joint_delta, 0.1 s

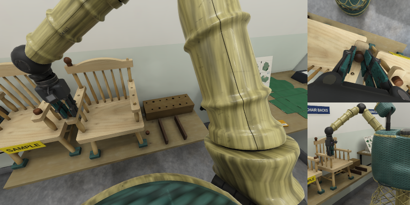R joints 139 3 54 104 140 59 79, 600 165 397, 0 0 -100, 17 99 0, 26. Torso joints 544. Base. Head -24 43. Camera 126 -34 778, 67 -29 -68, -40 -92 0

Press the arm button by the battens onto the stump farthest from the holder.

R499499499500499499501475 B500500500 E500500
